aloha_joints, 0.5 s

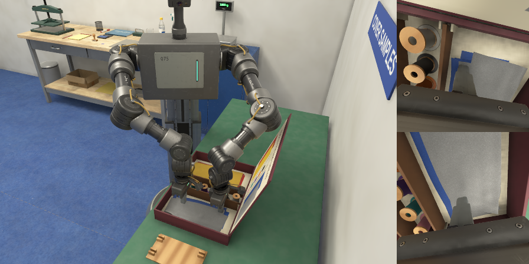R joints 81 -8 -121 72 -60 0 107, 488 12 844, -1 0 -100, 91 -42 -1, 0. L joints 78 14 -118 77 -61 -5 39, 520 170 820, -3 5 -100, 90 -43 -5, 0. Torso joints 839. Base. Camera 1319 52 1752, -83 2 -56, 2 100 0
[1.360, 0.246, -2.054, 1.346, -1.071, -0.081, 0.680, 0.00, 1.408, -0.136, -2.103, 1.262, -1.040, 0.000, 1.871, 0.00, 0.839, 0.000, 0.000, 0.000]

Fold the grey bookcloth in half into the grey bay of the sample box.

[1.357, 0.243, -2.055, 1.339, -1.069, -0.081, 0.678, 0.00, 1.378, -0.161, -2.150, 1.216, -0.996, 0.008, 1.865, 0.00, 0.839, 0.000, 0.000, 0.001]
